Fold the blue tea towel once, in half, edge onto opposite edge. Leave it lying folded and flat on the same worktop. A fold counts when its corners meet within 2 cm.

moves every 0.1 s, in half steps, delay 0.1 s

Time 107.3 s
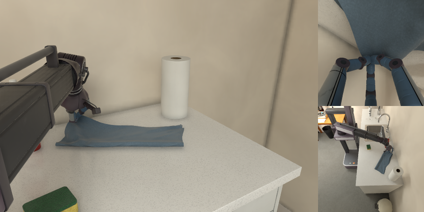C522 R427588454481583552414512450000t500493643i505502643m492504643e440537396

R498534508469500490500
R498534512464500487500
R497532514462500486500
R496528516460500485500
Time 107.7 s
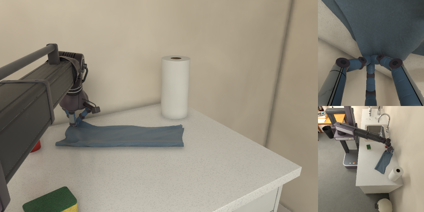C522 R427594455486591538415508449000t500493643i505502643m492504643e438537405

R496524516462500486500
R497516514468500487500
R499510511477500492500
R499506506485500494500
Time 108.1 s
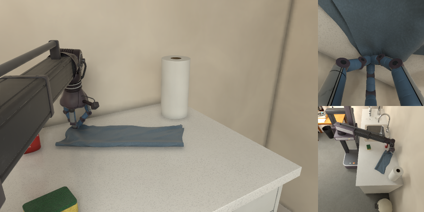C522 R426597457493598519415504447000t500493643i505502643m492504643e433537419

R501502503
hold
hold
hold
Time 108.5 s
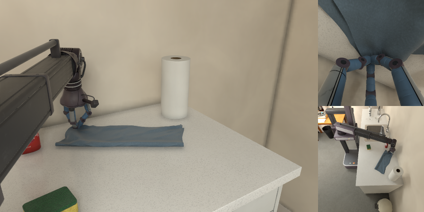C522 R426598457495599515415503447000t500493643i505502643m492504643e432537423

R500498500
R500492500
R500490500
R500490500
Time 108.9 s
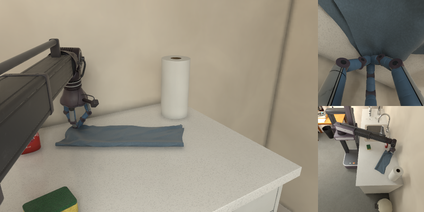C522 R426597457495599515415503447000t500493643i505502643m492504643e432537423

hold
hold
hold
Ri471485473m530484474
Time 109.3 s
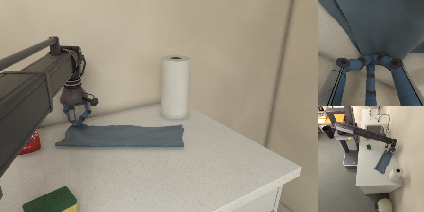C522 R426597457495599515415503447000t500493643i505502643m492504643e432536423

Rt500513491i480489483m522488483
Rt500498500i498500497m504499497
Rt500486504i513509503m491507503
Rt500484504i515511504m488508503
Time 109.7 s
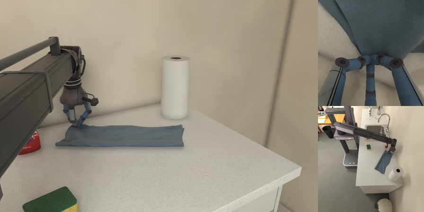C522 R426597457495599515415503447002t500491643i507502643m491504643e432536423

Ri514510504m488508503
Rt500496501i506504502m494503502
hold
Rm501500500
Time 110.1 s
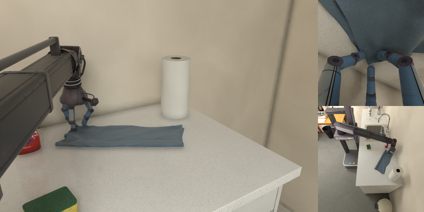C522 R426597457495599515415503447031t500477647i520512647m479512647e432536423

hold
hold
R501496498510500503500t500495500i504502500m496502500
R502492496518500505500
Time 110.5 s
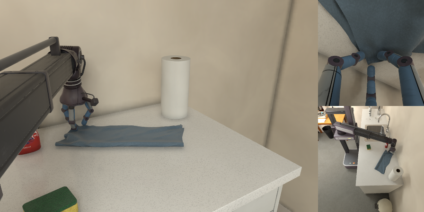C522 R426597457495599515415504447031t500477647i521512647m480512647e432536423

R504486493528500506500m496502500
R504480493538500505500
R508472490543502501500
R515468490545502497500
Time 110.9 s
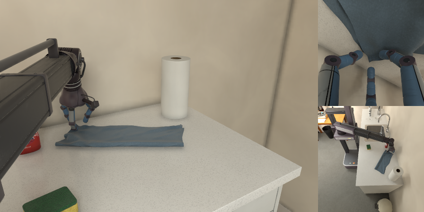C522 R427594457492595530415509448040t500472647i524514647m476514647e434536415

R540464494543504492500
R569464499539504487500
R600470505528504486500
R620480509518502487500
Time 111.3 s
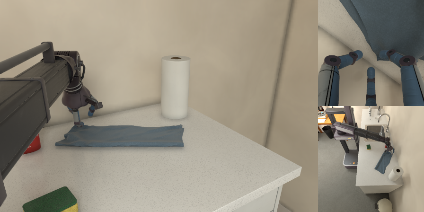C522 R434589457497586551415525454040t500472647i524514647m476514647e437536402

R633490511508500489500
R639496513504498493500
R640498511501496494500
R642500512498494495500
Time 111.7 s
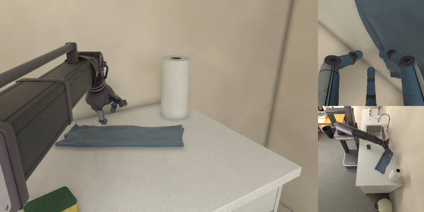C522 R455587459501583556417532455040t500472647i524514647m476514647e451536399

R640502511498492495500
R640502511498492495500
R640502511498494495500
R638502510497494496500
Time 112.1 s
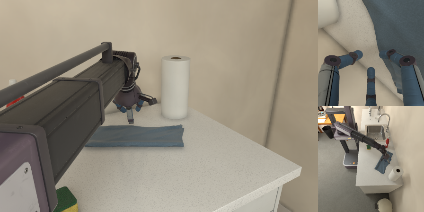C522 R477587460501583555419534451040t500472647i524514647m476514647e471536401

R639504508496496495500
R639506508495496497500
R640512506488498498500
R634520505479498500500
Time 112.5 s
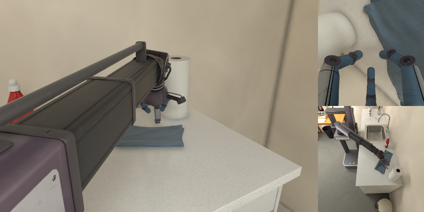C522 R499588462502585553421534448040t500472647i524514647m476514647e490536404

R612522504477500501500
R583520502479500500500
R550512500487500499500
hold
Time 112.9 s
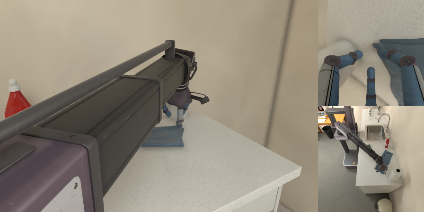C522 R517591462501590544422528444040t500472647i524514647m476514647e507536411

hold
hold
hold
R499506502493500501500
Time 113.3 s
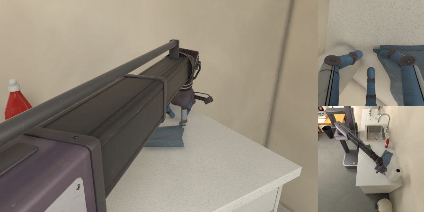C522 R519592462501591542422527444040t500472647i524514647m476514647e510536413

R500512504484500500500
R500518509475500500500
R499520511468500501500
R499520511463500500500
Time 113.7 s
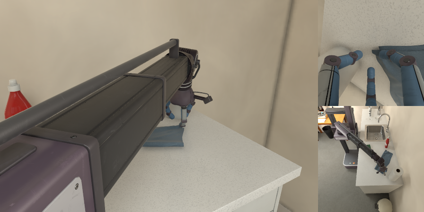C522 R519594462501594534422522442040t500472647i524514647m476514647e510536417

R499518511462500502500
R501514510461500501500
R501510510462500502500
R501506507468500501500
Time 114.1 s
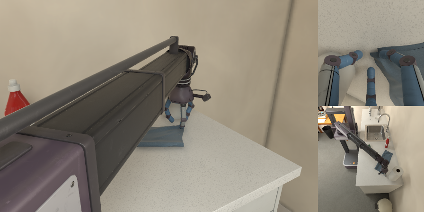C522 R519597464500599514422509439040t500472647i524514647m476514647e511536430

R500502504477500501500
hold
R500500500493500501500
hold
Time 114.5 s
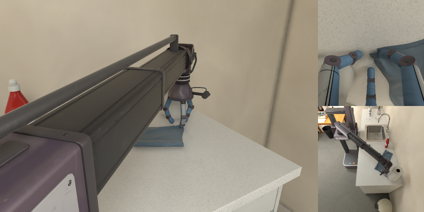C522 R519597464500600501421501438040t500472647i524514647m476514647e511536439

hold
hold
hold
R500504500
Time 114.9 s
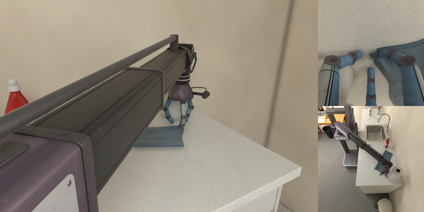C522 R518597464500600500421500438040t500472647i524514647m476514647e512536440

R500510500
R500510500
hold
hold
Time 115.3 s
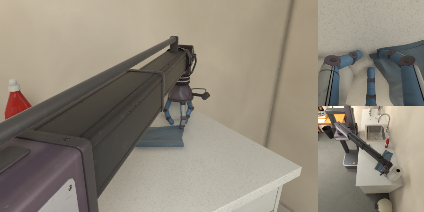C522 R518598464500600500421500438040t500472647i524514647m476514647e512537440

hold
R500502500t500504500i498499500m503498500
R501502498t500506500i496498500m504497500
R500502496t500506500m504497500
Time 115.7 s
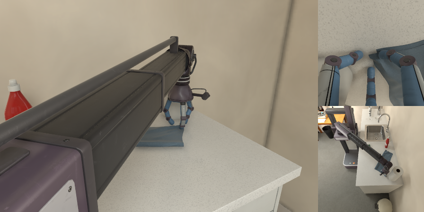C522 R518599464500600500421500438037t500474647i523513646m477513647e512537440

R501502494t500506500i496498501m505497500
R501502494t500506500i497498501m505498500
R500500491t500506500i497498501m505498500
R500502491t500506500i497498501m505497500
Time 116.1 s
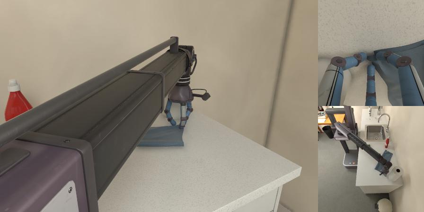C522 R519599462500600500421500438023t500482647i518510646m483510647e512537439

R500500491t500506500i497499501m505497500
R500500491t500506500i497499501m505497500
R500500491t500506500i497499501m505497500
R500500491t500506500i497499501m505497500
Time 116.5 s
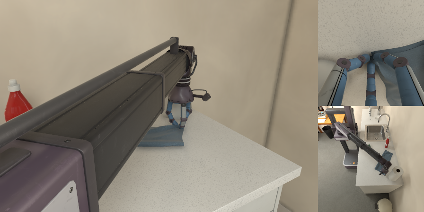C522 R519599461500600500421500438010t500489647i513507646m488507647e512537437

R500502491t500506500i497499501m505497500
Rt500506499i497499500m506497499
R500502496t500507499i496499501m507496499
Rt500503498i496498500m503499498
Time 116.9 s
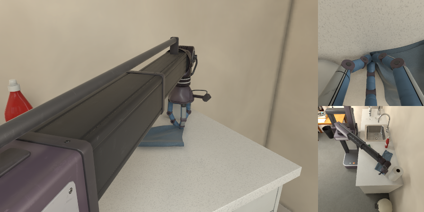C522 R519599460500600501421500438003t500493648i510505646m491505648e512537436

Rt500502498i497499500m503499498
Rt500516491i485492490m519490488
Rt500527483i473485478m532483475
Rt500535475i465480466m539478462
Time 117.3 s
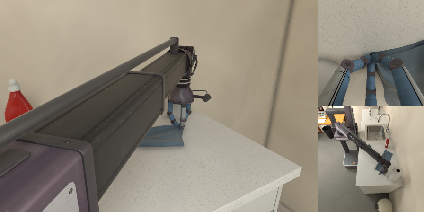C522 R519599460500600500421500438001t500494648i508504646m491505647e512537436

hold
Ri466480467
hold
hold
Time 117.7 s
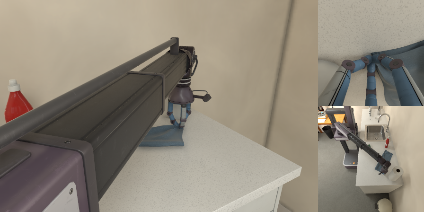C522 R519599460500600501421500438000t500495647i507505646m492506647e512537436

R499500497505500498500
R498500495514500499500
R499498493526500498500
R498494492535500499500
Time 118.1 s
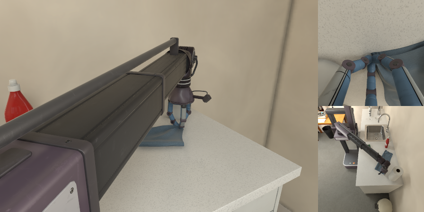C522 R519599460500600505421503438000t500495647i507505646m492506647e511537434

R497488489539500499500
R496482486544500499500
R498474483544500499500
R497470480544500499500
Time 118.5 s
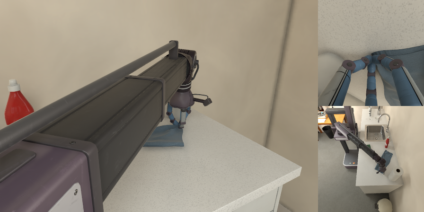C522 R518597459501597526422517440000t500496647i507505646m492506647e510537421

R497466476544500499500
R497462473544500499500
R497464473537500500500
R497470476528500499500
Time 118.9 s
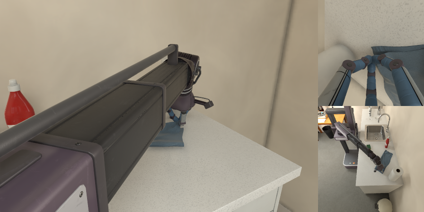C522 R518591456501588548422531446000t500496647i506505645m492506647e509537404

R498480483
R499490490509500500500
hold
hold
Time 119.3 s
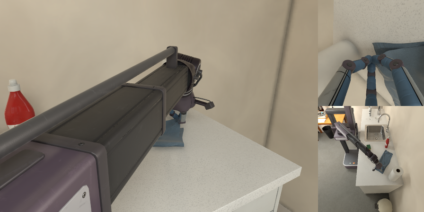C522 R517588453501583556422536449000t500496647i506505645m492506647e508537395

hold
hold
R501488498510500499500
R499480497514500499500
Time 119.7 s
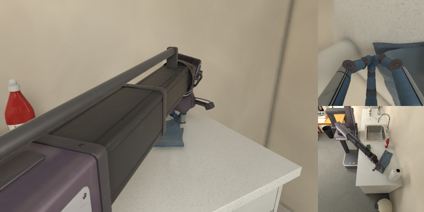C522 R517588453501582557422536449000t500496647i506505645m492506647e508537395

R501488489509502500500
R501506487495502502500
R504528497477500501500
R505542512463500500500
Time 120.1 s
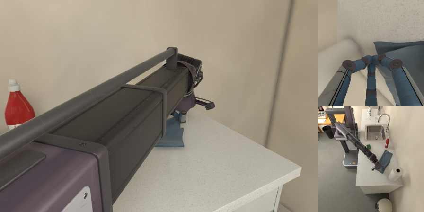C522 R517587452502581559421538451000t500496647i506505645m492506647e508537392

R507546524454500500500
R505542528452500501500
R504532523459500500500
R502522517470500502500
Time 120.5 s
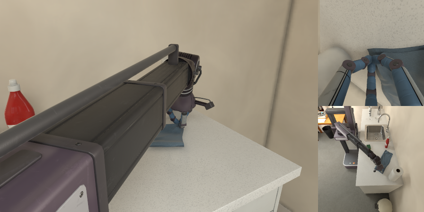C522 R518594454501592538422525443000t500496647i506505645m492506647e509537405

R501512510481500501500
hold
R500502500
hold
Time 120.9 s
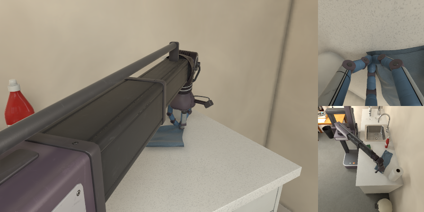C522 R518596456501596528421518441000t500496647i506505645m492506647e510537415

hold
Rt500528479i470482472m535478468
Rt500511490i485490487m519488484
Rt500490498i505502499m497501497
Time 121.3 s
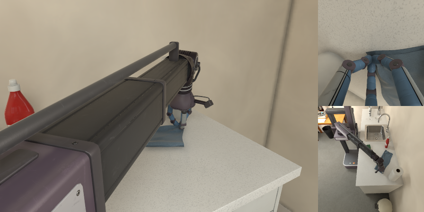C522 R518596456501596528421518441000t500495647i507505645m492506647e510537415

Rt500483499i513507501m489506499
Rt500482501i515510503m488508501
Rt500489501
Rt500497501i504503501m496502501
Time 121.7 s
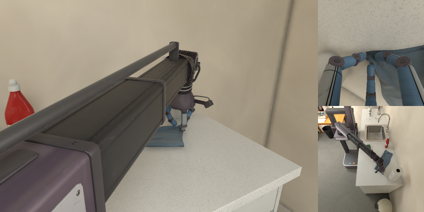C522 R518596456501596528421518441027t500477646i519511646m482510646e510537415

Rt500501500
R500498500i499499500
R500496500504500500500m501500500
R500496500507500499500
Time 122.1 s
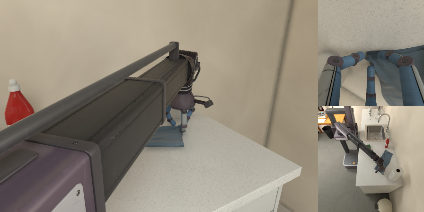C522 R518596456501596528421518441031t500477646i520512647m480511647e510537415

R501494498509500500500
R501496498507500499500
hold
R500498500
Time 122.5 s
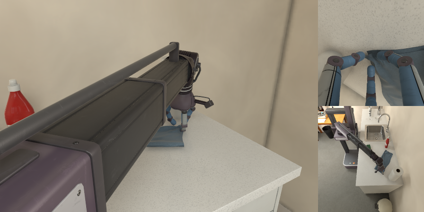C522 R518596456501595532421521442030t500477646i520511647m480511647e510537412

hold
hold
R500496500
R500486500e499488497
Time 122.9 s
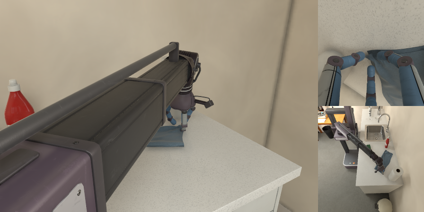C522 R518595456501595533421521442030t500477646i520511647m480511647e510537412

R500472500e501472498
R500454500e499458497
R500438500e499446493
R500426500e499440490
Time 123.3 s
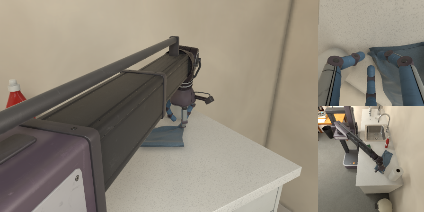C522 R518591456501594533421521442030t500477646i520511647m480511647e510534412

R500424500500500500500e499440490
R500424500e499440493
R500428500e499440497
R500430500e501440498
